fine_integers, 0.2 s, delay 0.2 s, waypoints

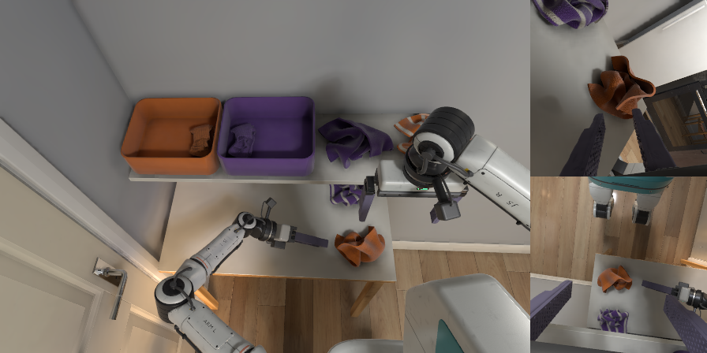R 372 13 1255, 0 0 -100, 0 100 0, 128. L 465 147 834, -1 -87 -48, -32 -46 83, 39. Base. Camera 61 202 1923, 51 11 -86, 6 -99 -8
37242,1318,125452,-5,31416,6,12800,46476,14663,83397,20537,-3400,1897,3873,0,0,0

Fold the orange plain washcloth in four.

37246,1310,125451,-5,31416,7,12800,46488,13598,82867,19392,-6384,3324,3573,-82,0,-1
